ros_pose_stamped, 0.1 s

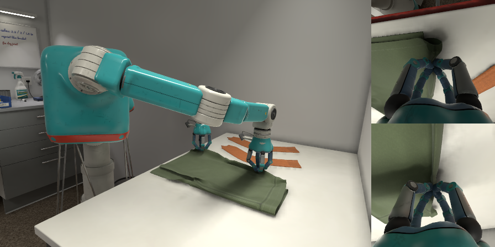R 588 -234 832, 0 0 -100, 93 -36 0, 2, tips 0 -9 120, 5 0 118, 0 6 118, -8 0 119. L 456 38 830, 0 -1 -100, 19 98 -1, 5, tips 0 10 120, 5 0 117, 0 -8 118, -8 0 118. Base. Camera 106 -941 1177, 26 94 -21, 96 -26 2
right_pose: {position: {x: 0.5885, y: -0.2343, z: 0.8320}, orientation: {x: 0.824, y: 0.566, z: -0.002, w: 0.002}}
right_gripper: {position: 0.0016}
right_thumb: {thumb_x: 0.0000, thumb_y: -0.0087, thumb_z: 0.1196}
right_index: {index_x: 0.0055, index_y: 0.0000, index_z: 0.1178}
right_middle: {middle_x: 0.0000, middle_y: 0.0063, middle_z: 0.1182}
right_ring: {ring_x: -0.0082, ring_y: 0.0000, ring_z: 0.1186}
left_pose: {position: {x: 0.4563, y: 0.0382, z: 0.8303}, orientation: {x: 0.098, y: 0.995, z: -0.006, w: 0.002}}
left_gripper: {position: 0.0049}
left_thumb: {thumb_x: 0.0000, thumb_y: 0.0103, thumb_z: 0.1197}
left_index: {index_x: 0.0054, index_y: 0.0000, index_z: 0.1172}
left_middle: {middle_x: 0.0000, middle_y: -0.0080, middle_z: 0.1180}
left_ring: {ring_x: -0.0080, ring_y: 0.0000, ring_z: 0.1183}
base: {forward: 0.0000, left: 0.0000, turn_left: 0.000}

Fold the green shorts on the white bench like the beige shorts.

right_pose: {position: {x: 0.5862, y: -0.2366, z: 0.8461}, orientation: {x: 0.825, y: 0.566, z: -0.003, w: 0.001}}
right_gripper: {position: 0.0000}
right_thumb: {thumb_x: 0.0000, thumb_y: 0.0091, thumb_z: 0.1064}
right_index: {index_x: -0.0186, index_y: 0.0000, index_z: 0.0976}
right_middle: {middle_x: 0.0000, middle_y: -0.0179, middle_z: 0.0986}
right_ring: {ring_x: 0.0183, ring_y: 0.0000, ring_z: 0.0979}
left_pose: {position: {x: 0.4542, y: 0.0361, z: 0.8441}, orientation: {x: 0.098, y: 0.995, z: -0.006, w: 0.002}}
left_gripper: {position: 0.0000}
left_thumb: {thumb_x: 0.0000, thumb_y: -0.0087, thumb_z: 0.1058}
left_index: {index_x: -0.0169, index_y: 0.0000, index_z: 0.0987}
left_middle: {middle_x: 0.0000, middle_y: 0.0165, middle_z: 0.0986}
left_ring: {ring_x: 0.0166, ring_y: 0.0000, ring_z: 0.0989}
